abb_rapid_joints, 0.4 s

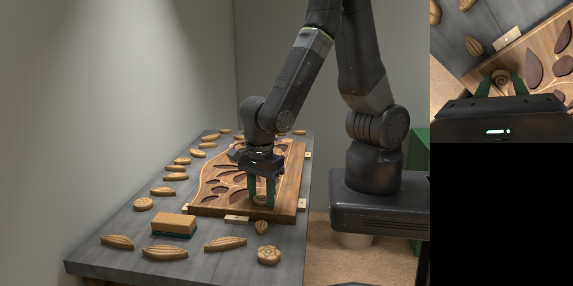R joints -43 30 116 0 34 -18, 344 181 841, 0 0 -100, 88 -48 0, 46. Torso joints 412. Base. Camera 213 954 1259, 29 -90 -32, -96 -28 -7
MoveAbsJ [-43.5,29.6,116.3,0.3,33.9,-17.9], vmax, fine, tool0;
g_MoveTo 46.4;
Set_torso [412.0];
Set_base [0.0,0.0,0.0];

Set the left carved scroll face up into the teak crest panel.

MoveAbsJ [-43.4,29.6,116.3,0.2,33.9,-17.9], vmax, fine, tool0;
g_MoveTo 61.4;
Set_base [0.0,0.1,0.0];
